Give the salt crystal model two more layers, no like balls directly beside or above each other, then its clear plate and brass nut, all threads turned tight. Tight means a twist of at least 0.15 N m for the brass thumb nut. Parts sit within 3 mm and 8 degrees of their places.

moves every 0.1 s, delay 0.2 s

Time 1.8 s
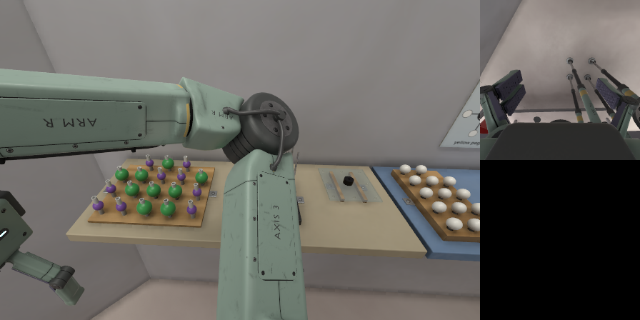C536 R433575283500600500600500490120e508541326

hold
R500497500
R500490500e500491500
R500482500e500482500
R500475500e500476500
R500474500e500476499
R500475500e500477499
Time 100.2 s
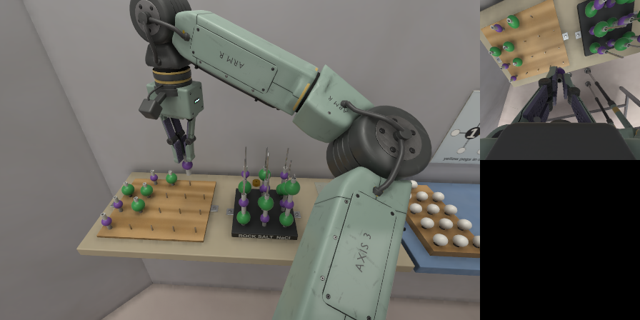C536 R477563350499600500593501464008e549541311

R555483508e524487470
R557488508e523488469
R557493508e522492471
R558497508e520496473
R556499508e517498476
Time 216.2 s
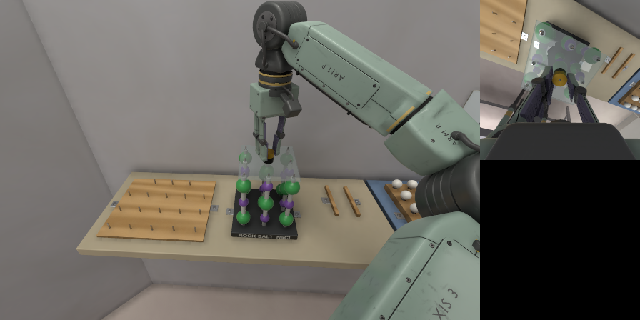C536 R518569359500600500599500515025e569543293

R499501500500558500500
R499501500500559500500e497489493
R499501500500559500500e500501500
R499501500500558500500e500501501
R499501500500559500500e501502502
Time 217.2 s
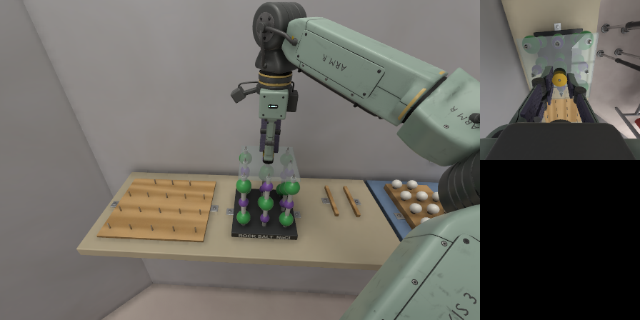C536 R518570359500600500466500406024e568536288

R500500501500559500500e500497498
R500500500501559500500e500499499
R500500499500559499500e500498498
R500500499500557500500e500501500
R500500499500538500500
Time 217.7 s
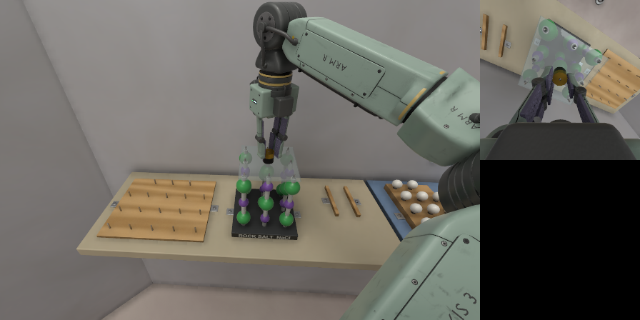C536 R518569359500600500402500479025e567536288

R501500500500517500500
hold
hold
R500500500500523500500e501502502
R500500500500544500500e500500500
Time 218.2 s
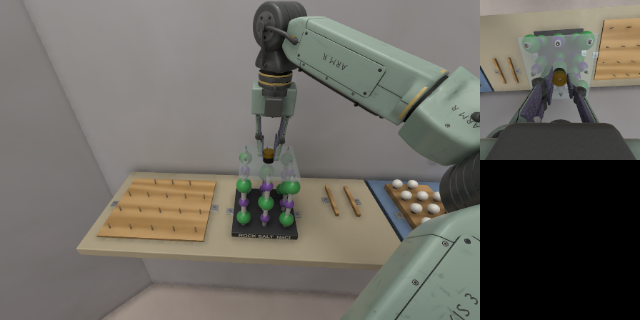C536 R518569359500600500401500512024e567536288

R500500499500555500500e501502501
R500500499500552500500
R500500500500535500500e499496498
R501500500500515500500
hold
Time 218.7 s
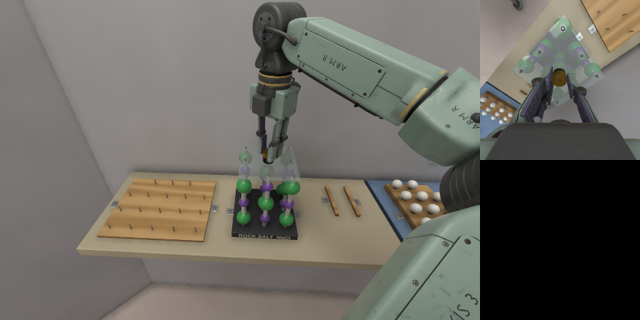C536 R518570359500600500436499577024e567535287

hold
R500500499500522500500e501504503
R500500499500544500500e500501501
R500500499500555500500e500500500
R499500499500554500500e499499500
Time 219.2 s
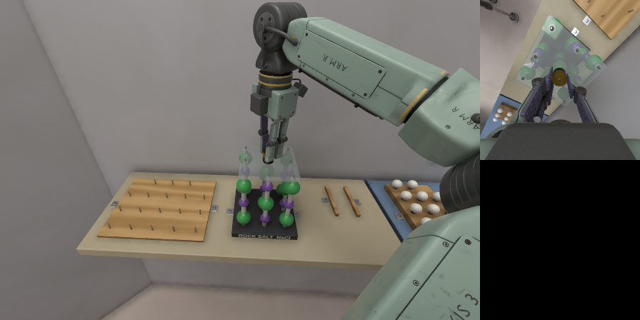C536 R518570359500600500462500593024e568536288

R500500500499535500500
R500500499500514501500
R500500499500504500500
hold
hold
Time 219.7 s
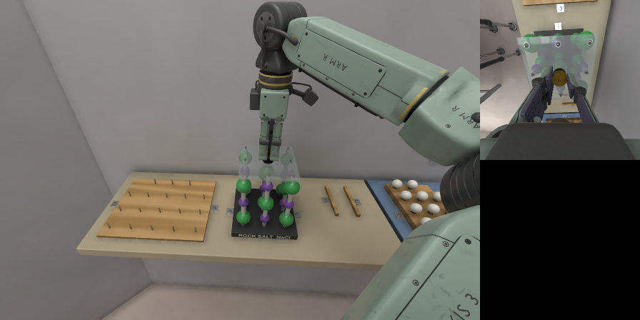C536 R518570359500600500512500599024e568535288

R500500499500500500526
hold
hold
hold
hold
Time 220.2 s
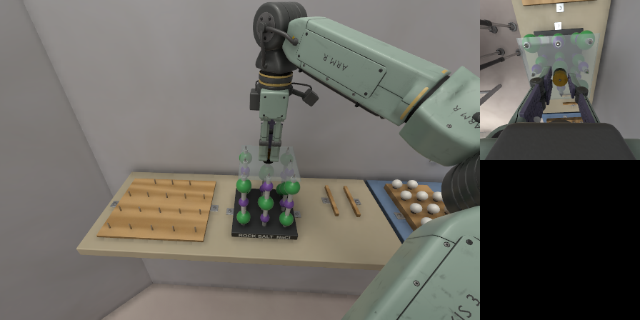C536 R518570359500600500512500599036e568535287

hold
hold
hold
R499497500
R499492500
R499483500
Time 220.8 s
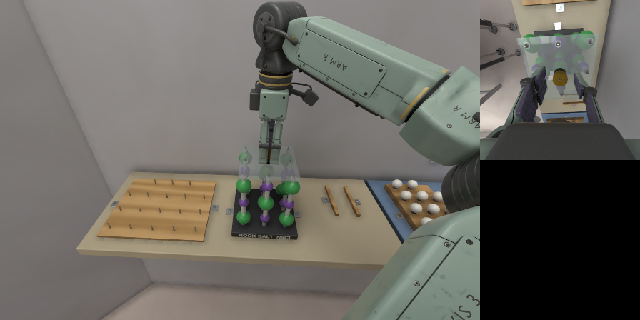C536 R518569359500600500512500599050e567535287

R499474499
R494471495
R486474489
R477480482e493490499
R468485475e495494501
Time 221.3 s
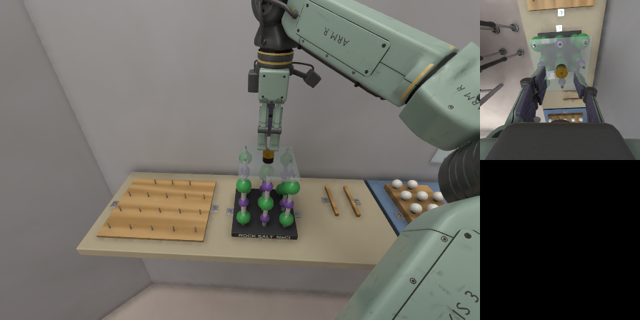C536 R515558356500600501512499599050e563530287

R463488471e495497504
R462489469e494498506
R468491473e493499507
R473493478e494500507
R481495485e495500506
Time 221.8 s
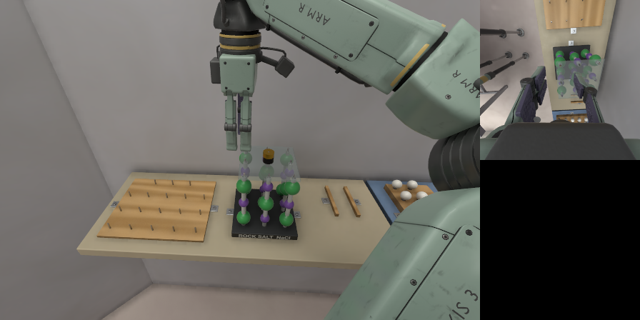C536 R498551343500600501512499599050e560528289

R488497491e496500505
R493498495e498500503
R496499497e499501502
R498499498
hold
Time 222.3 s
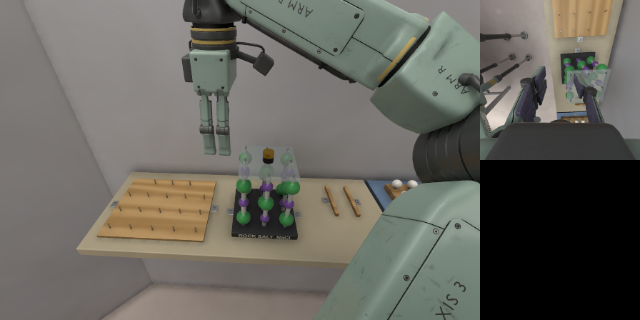C536 R492549338500600501512499599050e559527291

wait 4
R500501500
hold
R500501500
hold
hold
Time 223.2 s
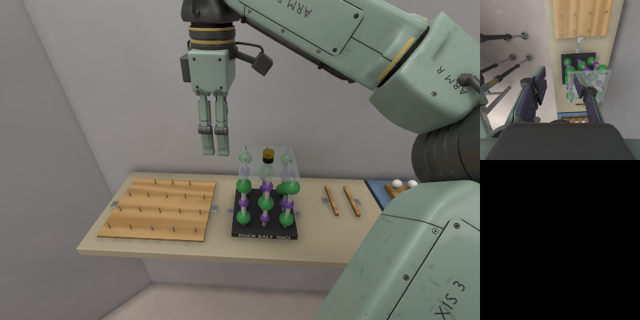C536 R492549338500600500512500599050e559528291

hold
hold
hold
hold
hold
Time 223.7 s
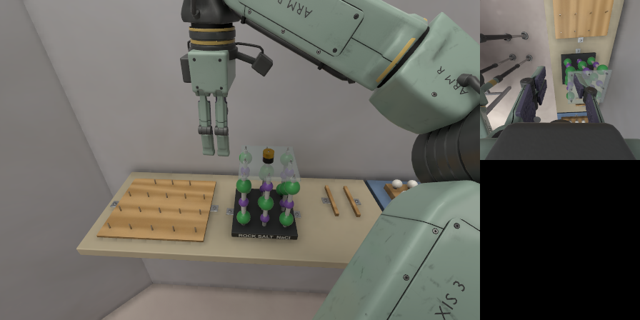C536 R492550338500600500512500599050e559528291

hold
hold
hold
hold
hold
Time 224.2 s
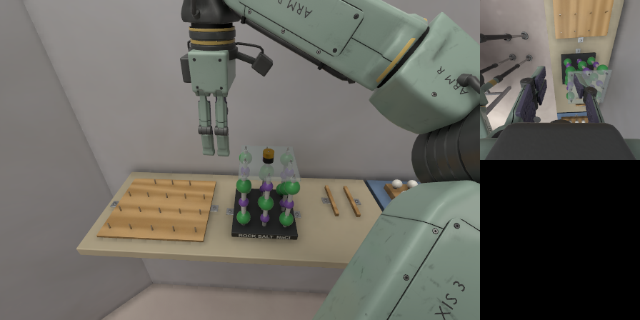C536 R492550338500600500512500599050e559528291

done
